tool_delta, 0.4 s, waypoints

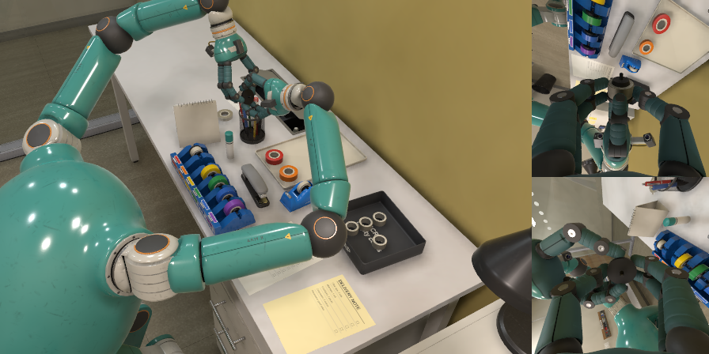R -49 689 1048, -68 39 62, 27 92 -28, 26, tips 0 -22 144, 12 21 146, -12 21 146. L -55 684 1054, 29 91 -30, 68 2 73, 31, tips 0 24 146, 12 -23 146, -12 -25 147. Base. Camera 985, 0 68 74, 100 0 0

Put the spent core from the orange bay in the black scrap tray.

R500500500500500500486t500541473i500463481m500464482 L500500500500500500512t500508500i500493500m500493500 B500500500
